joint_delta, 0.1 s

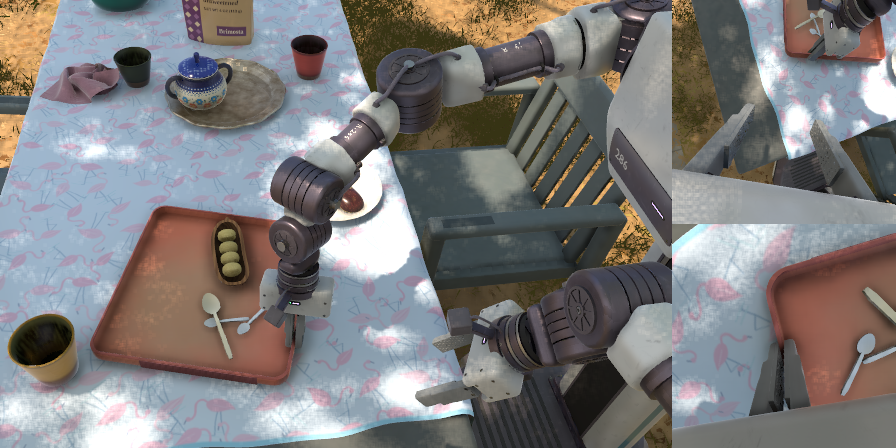R joints 78 3 -100 47 -61 6 -118, 618 9 5, 7 25 -97, 96 -28 0, 5. L joints 93 55 -93 143 -69 -28 -37, 452 172 179, 49 -28 -83, -50 -86 0, 74. Torso joints 677. Camera 677 536 883, -14 -66 -73, -99 15 5

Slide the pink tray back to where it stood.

R509501465436509565417495 L500499500500500500501500
